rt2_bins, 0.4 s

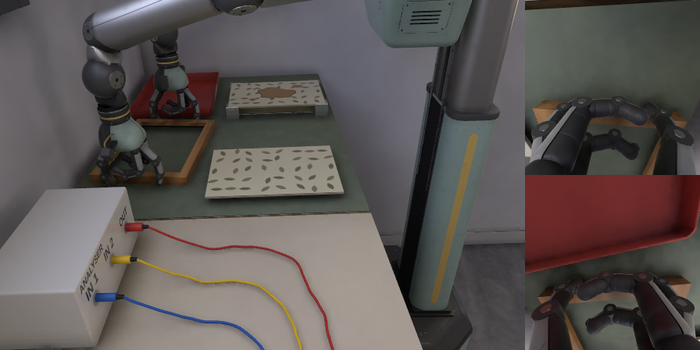R 639 -47 20, -2 7 -100, -100 8 2, 90, tips 0 -54 145, 23 -22 97, 0 53 147, -23 -22 97. L 664 273 20, -3 -6 -100, 100 -7 -3, 90, tips 0 55 145, 23 22 98, 0 -53 147, -23 22 98. Base. Camera 340 1044 497, 5 -85 -52, -100 -4 -4

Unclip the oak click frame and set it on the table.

0 128 124 128 125 127 127 73 128 128 128 128 128 128 128 128 128 128 128 128 129 132 128 130 128 128 74 128 128 128 128 128 128 128 128 128 128 128 128 128 128 128
